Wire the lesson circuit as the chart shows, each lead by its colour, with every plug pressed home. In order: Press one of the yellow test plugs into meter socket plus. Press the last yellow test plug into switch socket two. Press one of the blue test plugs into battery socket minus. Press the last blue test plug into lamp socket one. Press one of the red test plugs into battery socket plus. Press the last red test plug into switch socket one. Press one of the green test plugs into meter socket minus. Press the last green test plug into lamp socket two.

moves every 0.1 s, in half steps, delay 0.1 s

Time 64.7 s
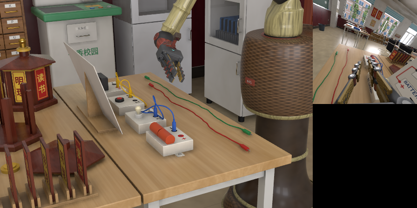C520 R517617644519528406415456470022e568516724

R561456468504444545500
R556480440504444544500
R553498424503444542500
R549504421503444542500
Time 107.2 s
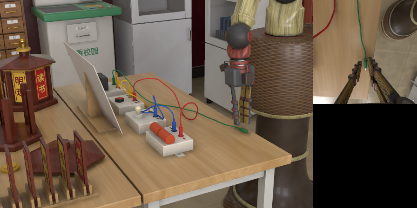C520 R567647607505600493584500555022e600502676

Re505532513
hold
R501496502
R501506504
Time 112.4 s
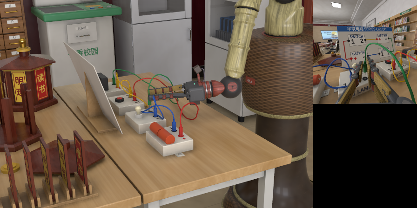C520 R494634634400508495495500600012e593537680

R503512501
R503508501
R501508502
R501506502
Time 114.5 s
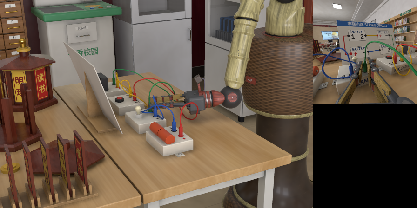C520 R494642634400506494494499600012e591546677

hold
R501510504500500496510
R501502504500500500500
hold
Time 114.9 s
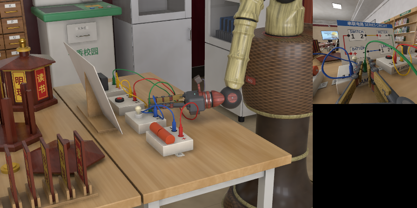C520 R494643633400506495495499600011e591546677

R500500504
hold
hold
R503494503
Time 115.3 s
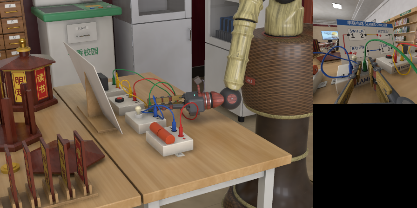C520 R493643634400506495495499600022e591546677

R508494503
R523490504
R544482504499500498500
R576466508499500492500
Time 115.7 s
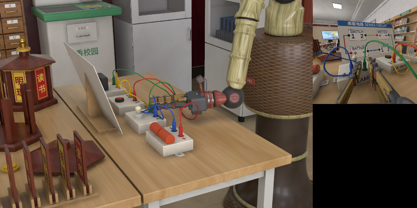C520 R497642634400506494494499600022e592545677

R596452510501500485538
R586432517502500476500
R561420520502502467500
R547412523503502463500
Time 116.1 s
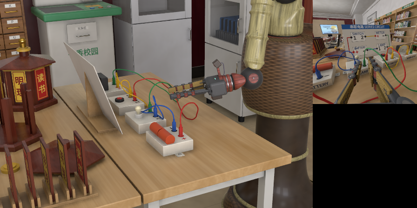C520 R515631636402520494493499600022e603527681

R543410524502502461500
R541418523502502465500
R534428517501502474500
R527448513502502484500
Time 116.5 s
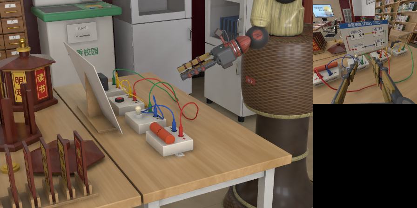C520 R524614641411545495494499600052e612498695

R516464509
R508478505
R503486503
Re472456442
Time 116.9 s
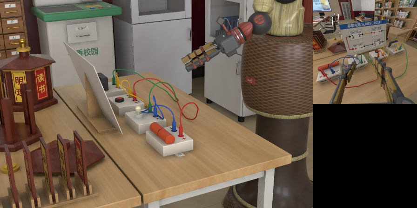C520 R527607642413549496494499600060e615489700

Re471458440
Re471458440
hold
hold
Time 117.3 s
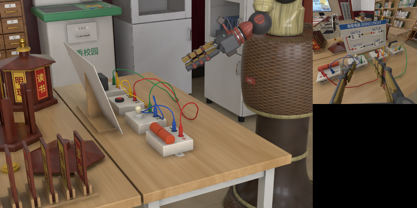C520 R527607642413549496494499600060e615489700

hold
hold
hold
hold
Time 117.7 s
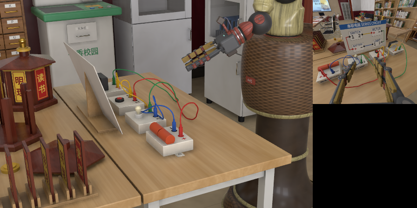C520 R527607642413549496494499600060e615489700

done
